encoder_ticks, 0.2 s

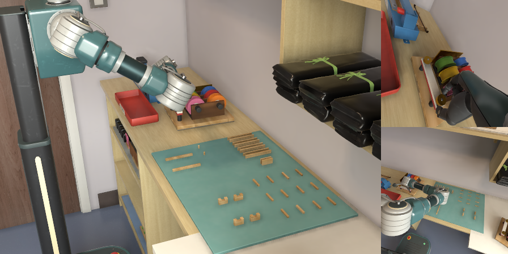R joints 56 17 -88 100 28 -61 52, 465 147 85, 0 1 -100, 77 63 1, 17, tips 14 24 124, 16 69 125, 7 44 64, -10 43 57, -22 41 52. Torso joints 772. Base. Camera -56 -1569 833, 28 86 -43, 94 -33 -4
2683,2242,1043,3181,2364,1351,2635,17,14,24,124,16,69,125,7,44,64,-10,43,57,-22,41,52,772,0,0,2048

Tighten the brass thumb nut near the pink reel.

2682,2242,1043,3181,2364,1350,2635,20,15,22,124,16,71,125,6,42,71,-10,42,61,-21,39,58,772,0,0,2048
